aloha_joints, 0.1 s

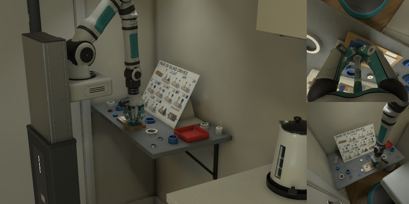R joints -10 38 138 3 3 -48, 370 55 33, 0 0 -100, 58 81 0, 16, tips 0 -16 146, 14 -5 146, 9 12 146, -10 14 146, -17 -5 146. Torso joints 787. Base. Camera -678 -1673 792, 53 79 -31, 83 -56 -1
[-0.172, 0.671, 2.414, 0.054, 0.051, -0.832, 0.10, 0.000, -0.016, 0.146, 0.014, -0.005, 0.146, 0.009, 0.012, 0.146, -0.010, 0.014, 0.146, -0.017, -0.005, 0.146, 0.787, 0.000, 0.000, 0.000]

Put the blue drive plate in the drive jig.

[-0.173, 0.672, 2.414, 0.061, 0.051, -0.837, 0.02, 0.000, -0.017, 0.146, 0.015, -0.005, 0.146, 0.010, 0.012, 0.146, -0.011, 0.014, 0.146, -0.018, -0.005, 0.146, 0.787, 0.000, 0.000, 0.000]
